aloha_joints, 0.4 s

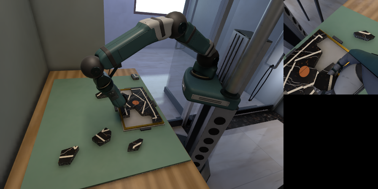R joints -45 55 63 90 -79, 439 334 96, 8 -75 -65, -66 45 -60, 26, tips 14 17 124, 15 72 125, 7 45 62. Torso joints 629. Base. Camera 261 866 515, 13 -82 -56, -97 -23 11
[-0.783, 0.962, 1.091, 1.574, -1.383, 0.27, 0.014, 0.017, 0.124, 0.015, 0.072, 0.125, 0.007, 0.045, 0.062, 0.629, 0.000, 0.000, 0.000]

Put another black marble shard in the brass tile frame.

[-0.893, 1.007, 1.108, 1.764, -1.782, 0.12, 0.015, 0.027, 0.122, 0.016, 0.062, 0.123, 0.007, 0.045, 0.062, 0.629, 0.000, 0.000, 0.000]
